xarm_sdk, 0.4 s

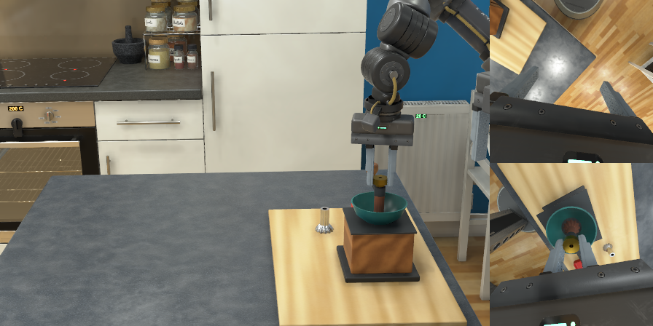R 406 -342 1105, 0 1 -100, 80 -60 0, 26. L 457 26 1259, 0 0 -100, 0 100 0, 110. Camera 1205 770 1623, -40 -85 -34, -90 43 -2
right.set_servo_cartesian([406.4, -341.6, 1104.8, -179.9, -0.3, 53.4])
right.set_gripper_position(200)
left.set_servo_cartesian([456.7, 26.1, 1258.8, 180.0, 0.0, -180.0])
left.set_gripper_position(850)

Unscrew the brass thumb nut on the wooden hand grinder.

right.set_servo_cartesian([406.5, -341.8, 1105.5, -180.6, -0.1, 109.9])
right.set_gripper_position(0)
left.set_servo_cartesian([456.7, 26.1, 1259.0, 180.0, 0.0, -180.0])
